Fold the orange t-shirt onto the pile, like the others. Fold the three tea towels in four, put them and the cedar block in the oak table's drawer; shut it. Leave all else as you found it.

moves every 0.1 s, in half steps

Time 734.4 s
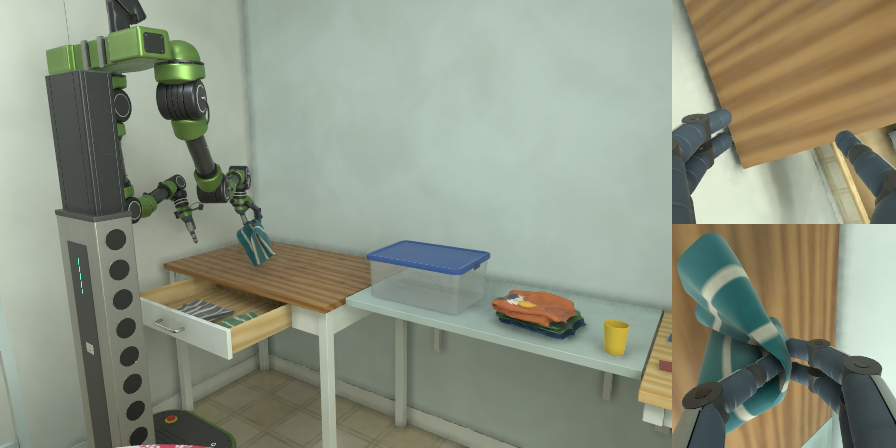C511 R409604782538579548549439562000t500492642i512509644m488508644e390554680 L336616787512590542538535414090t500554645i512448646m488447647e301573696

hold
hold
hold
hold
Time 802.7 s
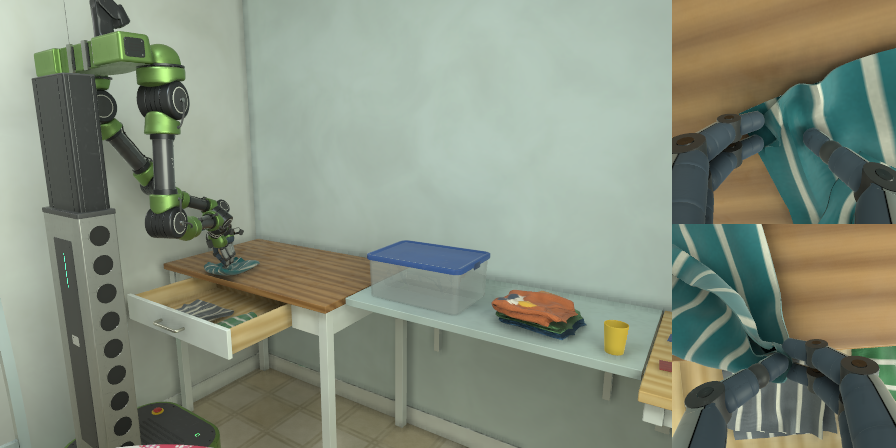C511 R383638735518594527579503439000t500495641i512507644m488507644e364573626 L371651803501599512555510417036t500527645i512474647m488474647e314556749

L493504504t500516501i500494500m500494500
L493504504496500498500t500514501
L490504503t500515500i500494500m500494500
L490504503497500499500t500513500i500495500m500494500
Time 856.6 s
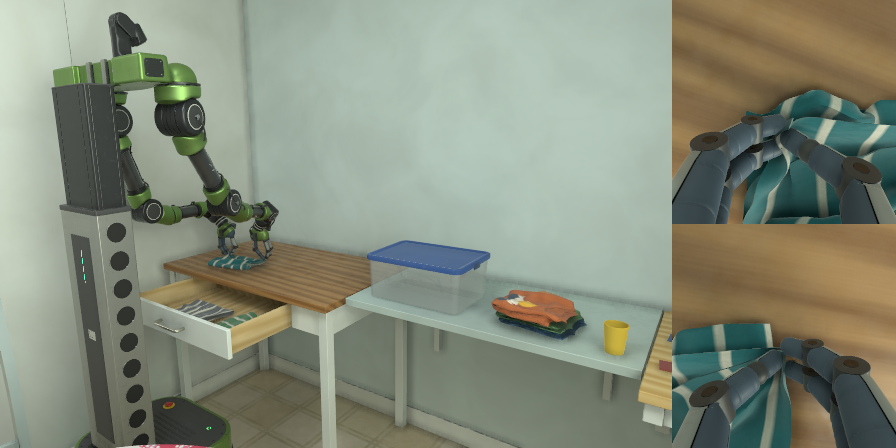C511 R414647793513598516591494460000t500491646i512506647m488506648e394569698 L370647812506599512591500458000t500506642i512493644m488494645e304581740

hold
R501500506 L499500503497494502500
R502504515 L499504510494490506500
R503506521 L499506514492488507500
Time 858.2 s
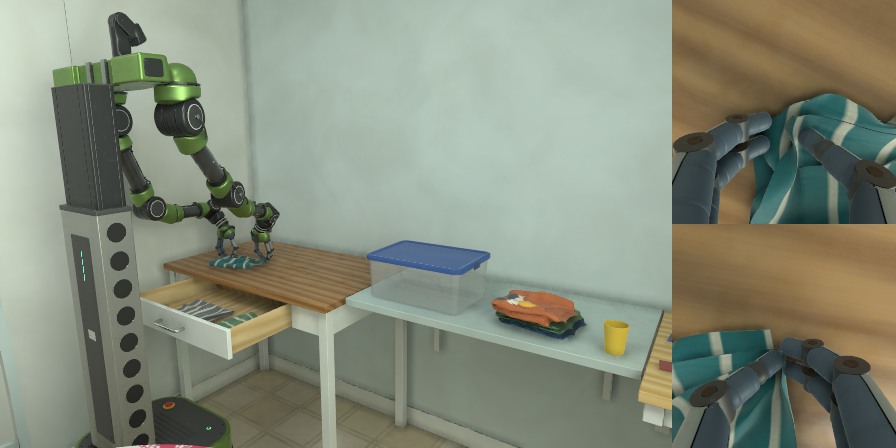C511 R415650798513598516591494460000t500491646i512506647m488505647e396562706 L367650816501600507594501466023t500521646i512480647m488480647e306579745

L493494500
L496486500
L497476499t500500499
L499470498t500498500
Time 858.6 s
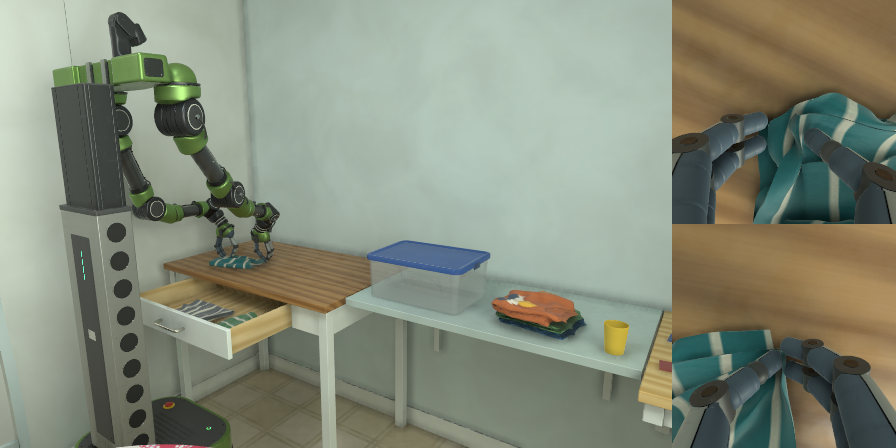C511 R415650798513598516591494460000t500491646i512506647m488505647e396562706 L366648816501600507594501466031t500526645i512477646m488477647e305580744

L501470497
L502474492500506500500
L507476484500510500500m500501500
L510478471500514500500t500499500
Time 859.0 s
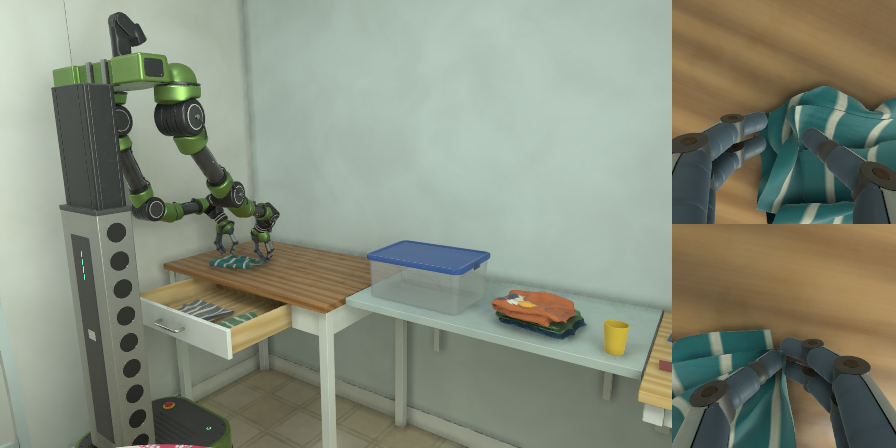C511 R415650798513598516591494460000t500491646i512506647m488505647e396562706 L366644815501600507593501463030t500524646i512477646m488477647e305580744

L518480459499516498500
L523482444499518498500
L528484434499518498500
L533486422499518498500i500501500
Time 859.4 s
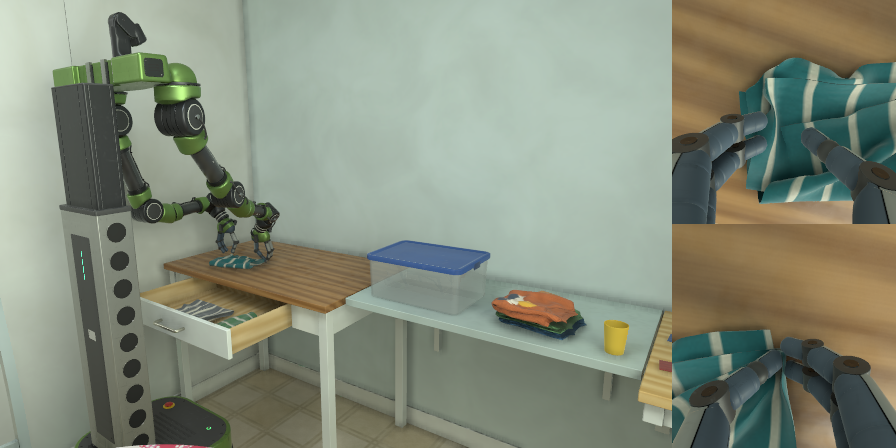C511 R415650798513598516591494460000t500491646i512506647m488505647e396562706 L370641806503600507589500454029t500524646i512477646m488478647e305581740

L532490418499516498500
L526492438
L513496464
L504498488500502500500
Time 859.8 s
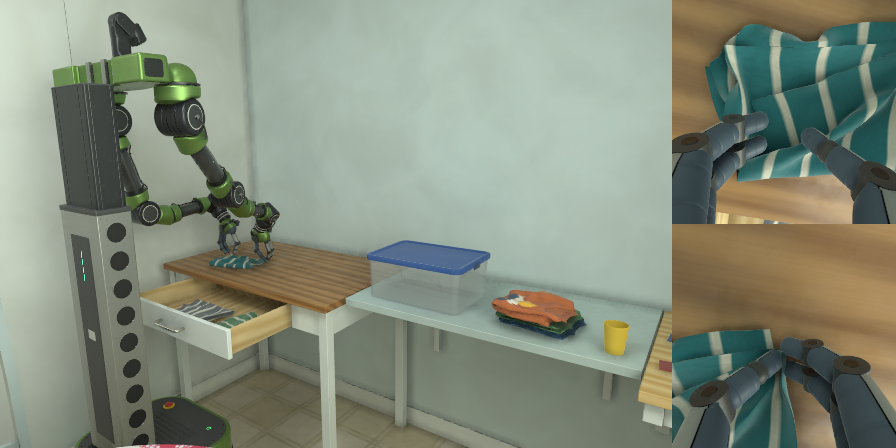C511 R415650798513598516591494460000t500491646i512506647m488505647e396562706 L374640797504600506586500449028t500524646i512478646m488478647e304583735

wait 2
L499498498
hold
R501500497t500524487i500482491m500482491
R502498496t500513494i500491495m500492495
R504496495t500496499i500507499m500507499
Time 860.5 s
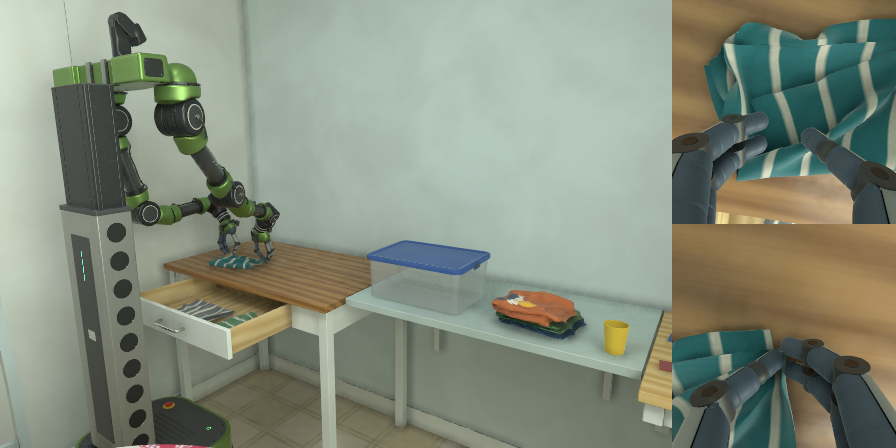C511 R415650798513598516591494460000t500491646i512506647m488506647e396562706 L374640797504600506586500448028t500524646i512478646m488478647e303583734

R506496494t500500499i500502499m500502499
R508496493t500491499i500510499m500511499
R508496493t500496500i500504500m500504500
R506494494t500491500i500509500m500510500
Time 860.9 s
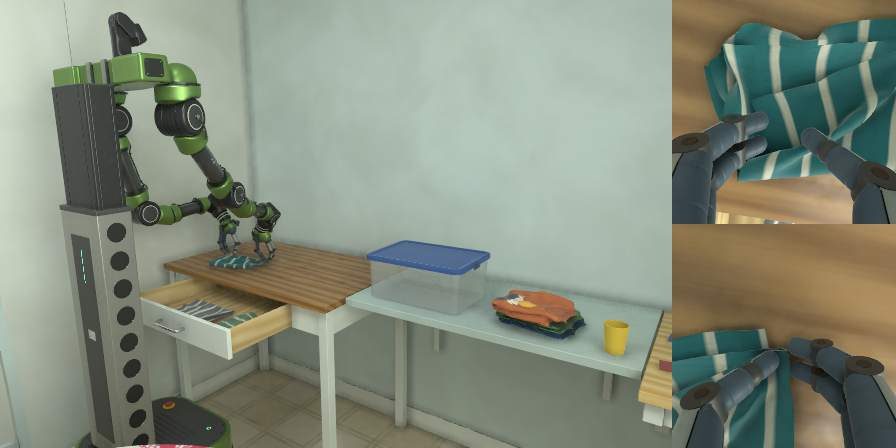C511 R416650798513598516591494460008t500487645i512512646m488512646e397563705 L374640797504600506586500448028t500524646i512478646m488478647e303583734

R504492495m500506501
hold
R501494497m500502500
hold
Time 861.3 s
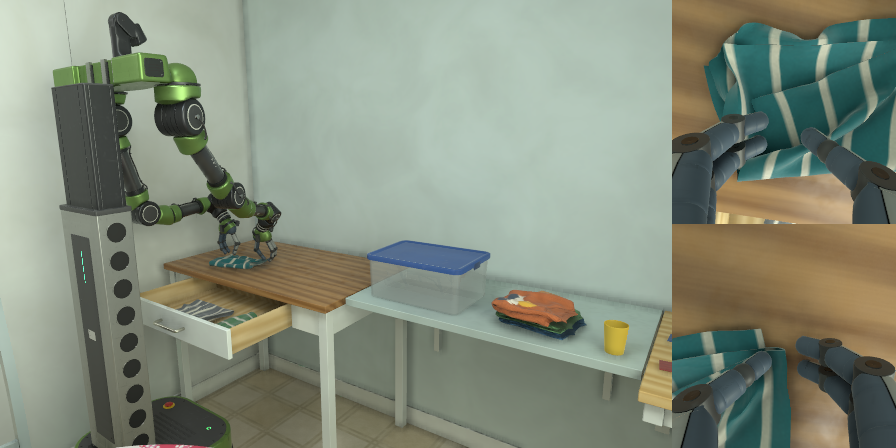C511 R417649797513598516591494460022t500480645i512519646m488519647e397563705 L374640797504600506586500448028t500524646i512478646m488478647e303583734

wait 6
R500494496 L499496498
R500482496e502484503 L499484498e502486503
R500464496e502464503 L499466498e502468503
R499446498e503446505 L501446497e502450503
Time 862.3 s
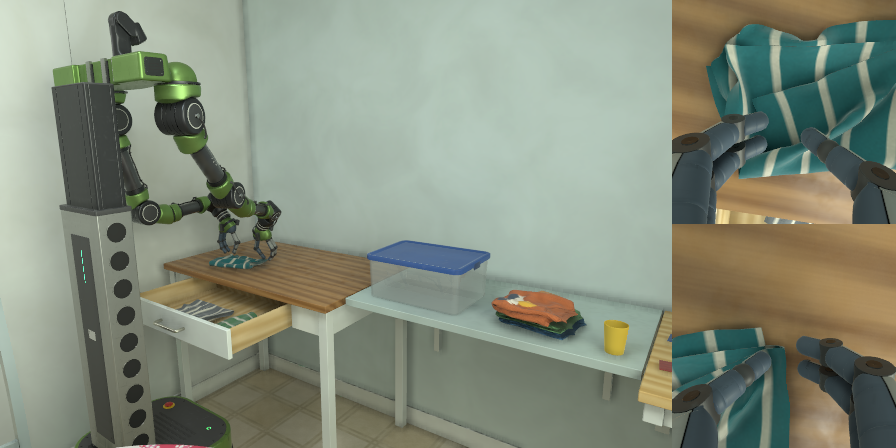C511 R417647797513598516591494460022t500480645i512519646m488519646e397562704 L374638797504600506586500448028t500524646i512478646m488478647e303581734

R498438497e502440503 L501438497e502442503
R498440497e503438505 L501440497e502442503
R498452497e504442507 L499452498e503448505
R499470498
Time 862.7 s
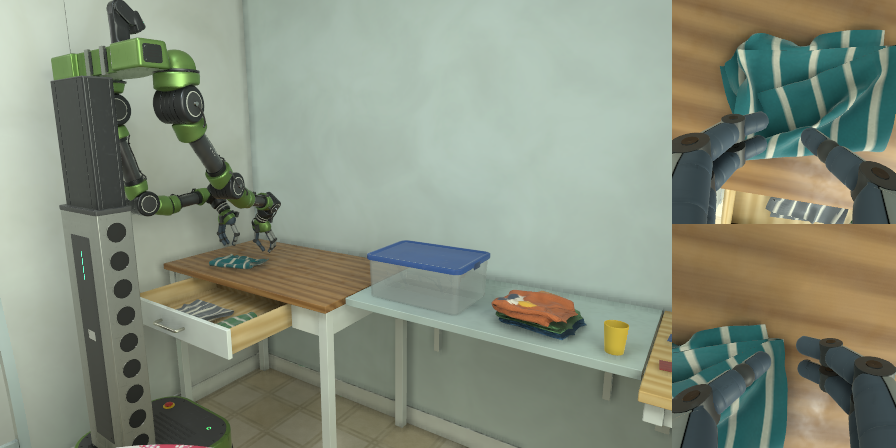C511 R417637797513598516591494460022t500480645i512519646m488519646e397553704 L374629797504600506586500448028t500524646i512478646m488478647e303572734

hold
L499496498
hold
hold
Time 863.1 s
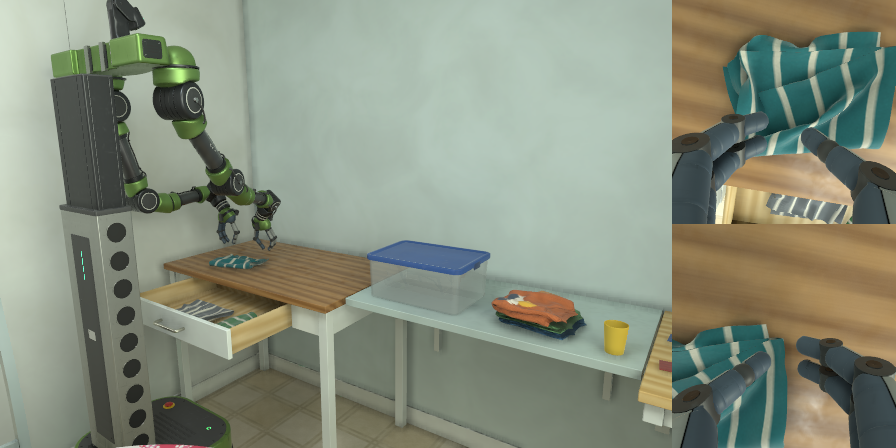C511 R417636797513598516591494460022t500480645i512519646m488519646e397550705 L374627797504600506586500448028t500524646i512478646m488478647e303570734

R500498496
hold
R498496489500494500500 L499502498500506500500
R495490475499486498500 L498508501501518502500
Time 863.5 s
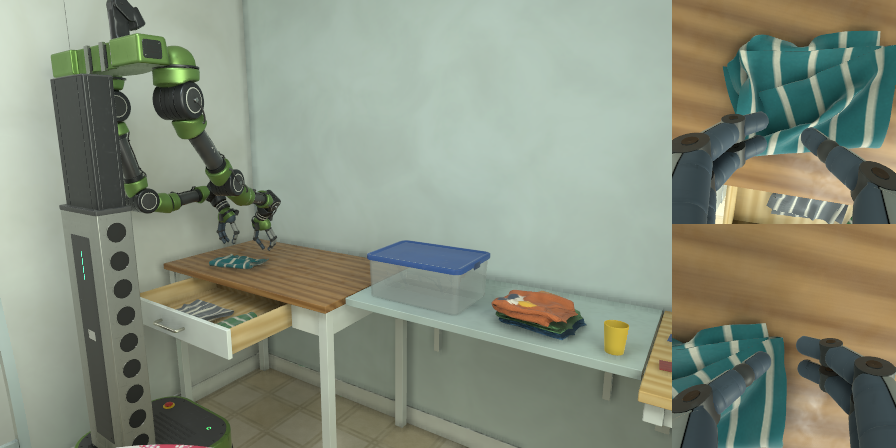C511 R416636797513598517592494461022t500480645i512519646m488519646e397551704 L374628797504600506585500447028t500524646i512478646m488478647e303570734

R492486463499476498500t500499500i500501500m500501500 L499514503501530502500t500499500
R490486452498472497500 L498518504499536503500
R490486452498470497500t500499500 L498518504499538503500
R487488452496470498500m500501500 L497520502499538503500
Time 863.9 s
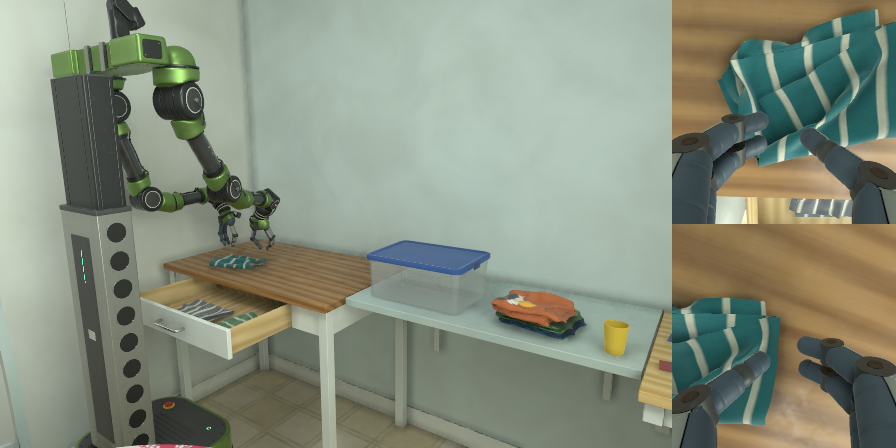C511 R415634790512598518597492476024t500479645i512520646m488520646e395556698 L374631798503600505573501431028t500523645i512478646m488478647e306569738

R487490454496470498500t500499500i500501500m500501500 L497520502502538503500
R484492454496470498500m500501500 L497518502502538503500
R485494455498470497500t500499500i500501500m500501500 L497518502500538504500i500501500m500501500
R482498455498468497500 L498518501499540503500
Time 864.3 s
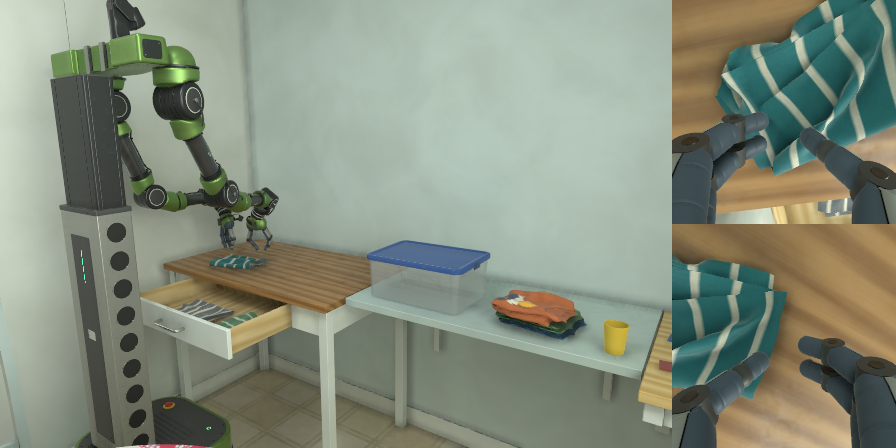C511 R412633783511598518599490493025t500478645i512521646m488521647e393559693 L373634798503600505556503417027t500523645i512478646m488478647e309567742

R482498455498468497500t500499500i500501500m500501500 L497518499499540503500
R481500456498468497500 L498518501501540502500
R481500456497468495500t500499500i500501500m500501500 L497516499502538503500t500499500
R479500457497468495500 L497516502502536503500
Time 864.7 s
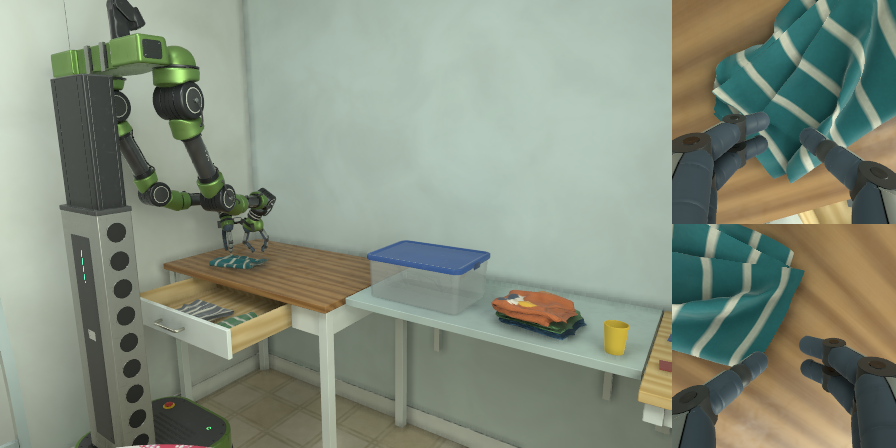C511 R409633776510598519599488512027t500477645i512522646m488522647e391563688 L373637799502600505536504407026t500522645i512479646m488479647e312565745

R479500457497468495500t500499500i500501500m500501500 L496516500501536502500
R479500457498468497500 L496516500499534503500
R476500456498468497500t500499500i500501500m500501500 L497516499501536502500m500501500
R476502456498468497500 L497516499501536502500
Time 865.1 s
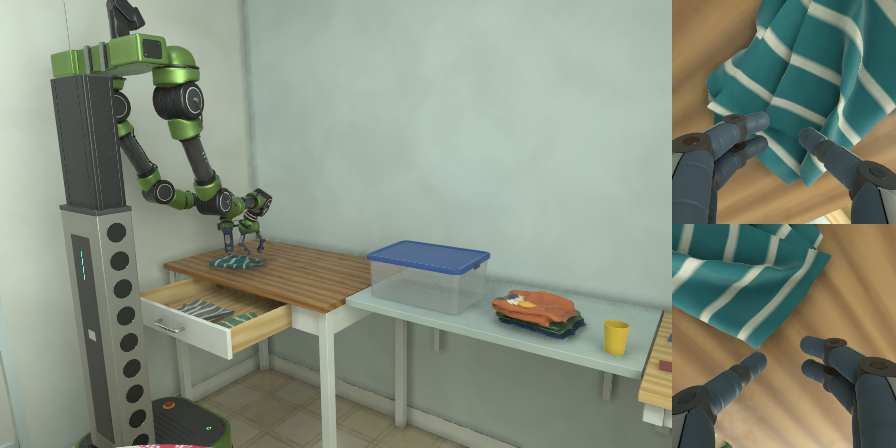C511 R406633769509598520594486529029t500476645i512522646m488522647e388565683 L373641799502600505516504401026t500522645i512479646m488479647e315563748

R478502464498472497500 L497514499501536502500
L497514499501534502500
L497516499501534502500i500501500
L497516499501536502500
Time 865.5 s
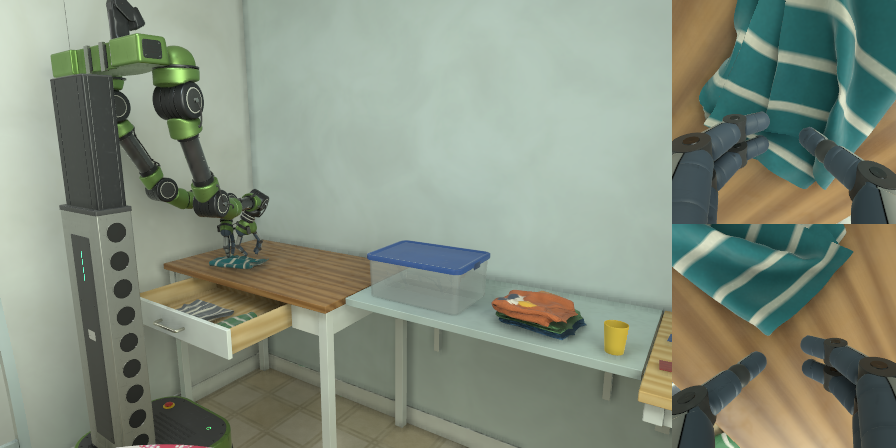C511 R404633765508598520591485539030t500476645i512523646m488523647e387566680 L372643799502600505496505400025t500522645i512479646m488480647e318561751

L499516498501530502500
L499518498
L499514498501508502500
hold
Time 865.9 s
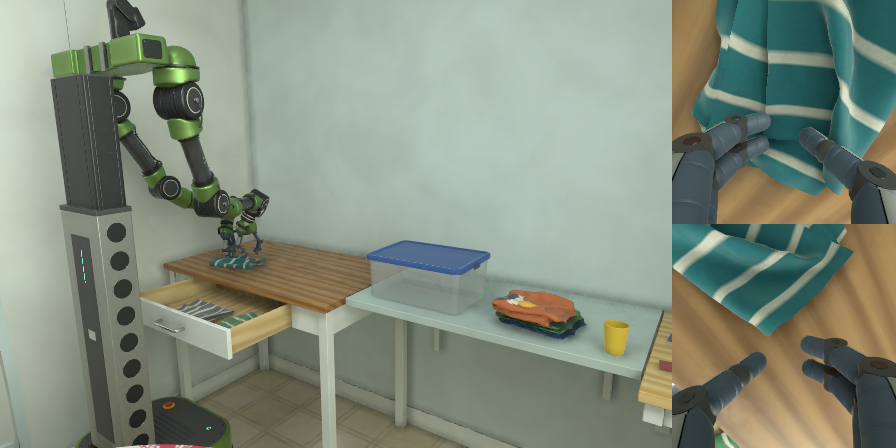C511 R404633765508598519591485539030t500476645i512523646m488523647e387566680 L372646800502600505486505401025t500522645i512480646m488480647e320559752

hold
hold
L501506497
L501512497
L501514497
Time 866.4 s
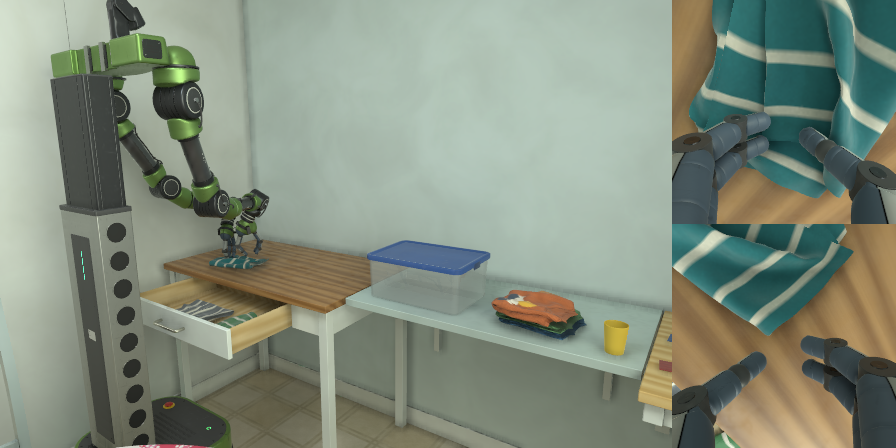C511 R404633765508598519591485539030t500476645i512523646m488523647e387566680 L372647799502600505485505401025t500522645i512480646m488480647e321559753

L499512498
L499510498
L499510498
L499510498
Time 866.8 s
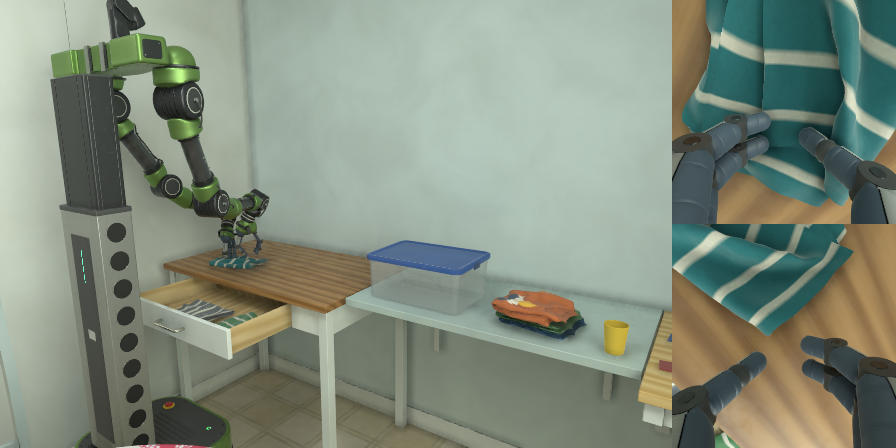C511 R404633765508598519591485539030t500476645i512523646m488523647e387566680 L372650799502600505485505401025t500522645i512480646m488480647e322558754

L498508497
L498506497
hold
L499504498
